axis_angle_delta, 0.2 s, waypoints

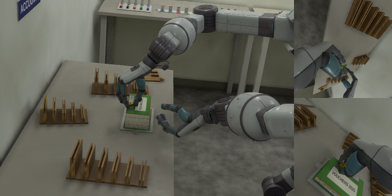R 789 -15 95, -1 1 -100, 98 20 0, 16, tips 21 35 153, 34 69 155, 9 73 155. L 655 164 150, 80 -59 12, -18 -5 98, 22, tips 21 -37 153, 30 -80 155, 6 -79 155. Base. Camera 710 1671 907, 1 -91 -42, -100 -5 8

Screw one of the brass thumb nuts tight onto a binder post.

right position: -0.1 -0.1 -0.1; rotation: -0.02 0.03 -1.00 13.0; gripper: 0.0; thumb: 0.3 3.0 -1.0; index: -0.3 -1.1 -0.6; middle: -0.2 -1.4 -0.7
left position: 0.0 0.0 0.0; thumb: 0.0 0.0 0.0; index: 0.0 0.0 0.0
base: 0.0 0.0 0.0
